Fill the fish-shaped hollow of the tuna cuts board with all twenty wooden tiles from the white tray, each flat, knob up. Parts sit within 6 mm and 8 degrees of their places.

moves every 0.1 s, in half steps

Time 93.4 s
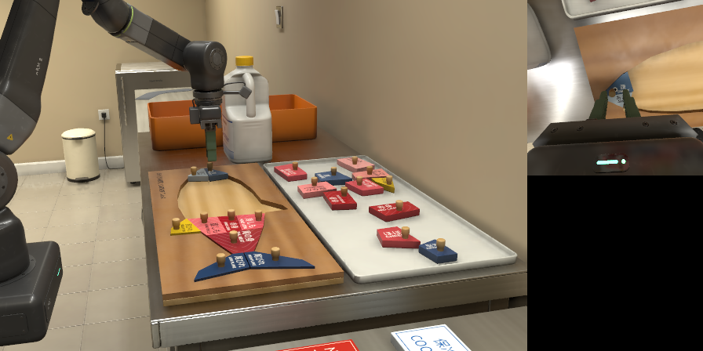C517 R468588576501600500517500401027e407478530

R556462437
R572480421
R582492412
R583498409501498498500
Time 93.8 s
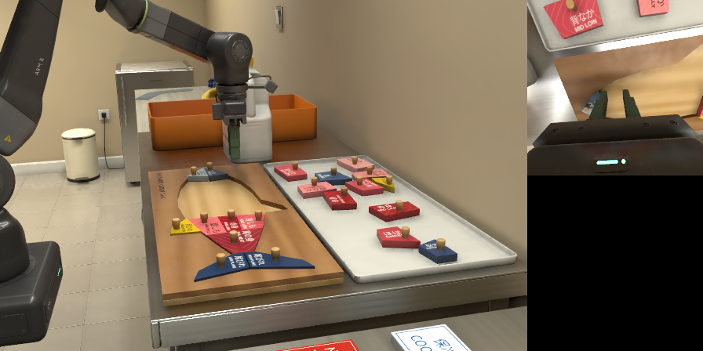C517 R484584559500600500517500401027e412477523

R581500410
R579498410499498498500
R579498410
R581498410499498498500
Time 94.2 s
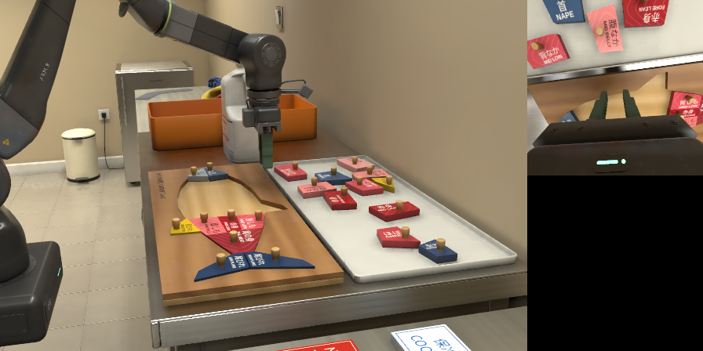C517 R502584540501600501518501402027e422480517

R582498412499498496500
R580498412
R580498412
R581500410501498498500
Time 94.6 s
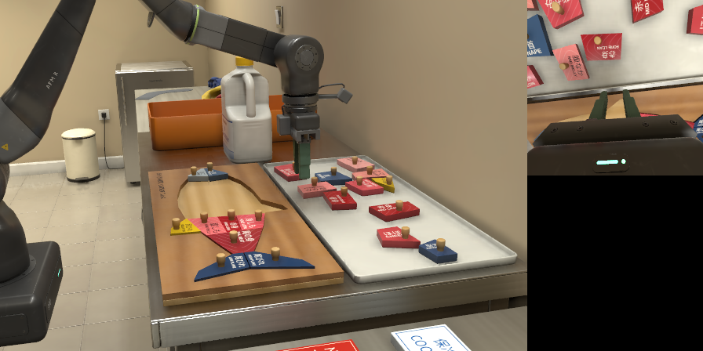C517 R520584521502600501519500402027e434485510

R581500410501498496500
R582498412
R580498414499498498500
R580498412499498498500
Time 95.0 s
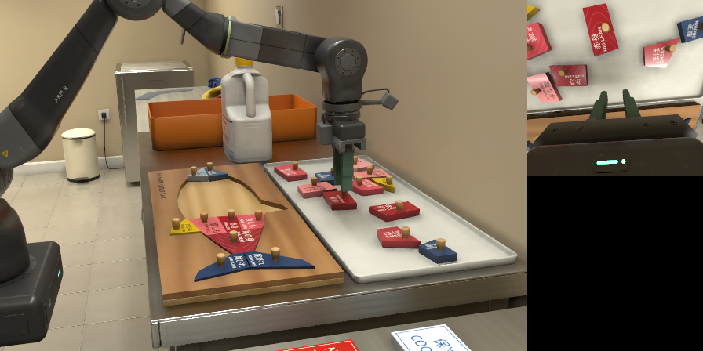C517 R538584502504600501521501402027e446494502

R580500412
R580502412499500496500
R574510420
R562518431
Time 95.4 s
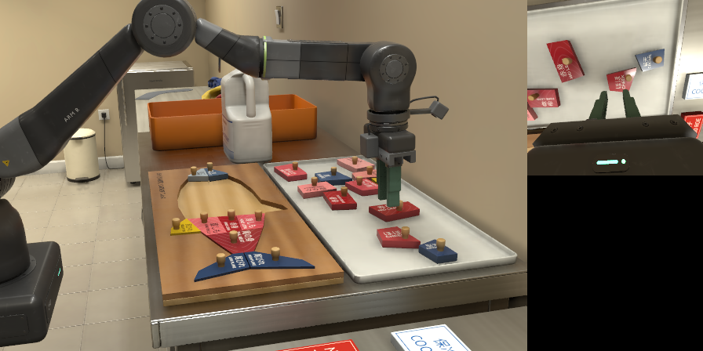C517 R555585484505600501521500402027e459508494

R541526454
R522526475
R508514492
hold
